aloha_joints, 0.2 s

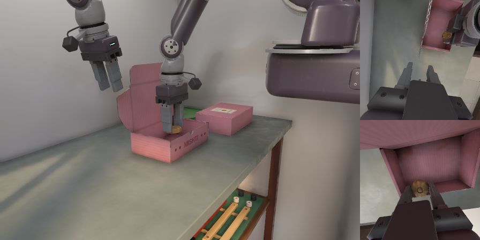R joints -37 52 19 81 -1 29 37, 418 79 88, 0 -1 -100, 1 -100 1, 45. L joints 10 37 21 77 19 50 -112, 522 212 216, 0 -26 -97, -100 -2 0, 39. Torso joints 840. Base. Camera -18 678 318, 54 -79 -28, -83 -56 -1
[0.170, 0.642, 0.361, 1.338, 0.338, 0.868, -1.952, 0.42, -0.646, 0.899, 0.327, 1.413, -0.014, 0.506, 0.652, 0.48, 0.840, 0.000, 0.000, 0.000]

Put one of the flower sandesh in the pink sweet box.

[0.169, 0.642, 0.361, 1.338, 0.338, 0.869, -1.952, 0.42, -0.654, 1.012, 0.338, 1.335, -0.006, 0.454, 0.655, 0.47, 0.840, 0.000, 0.000, 0.000]
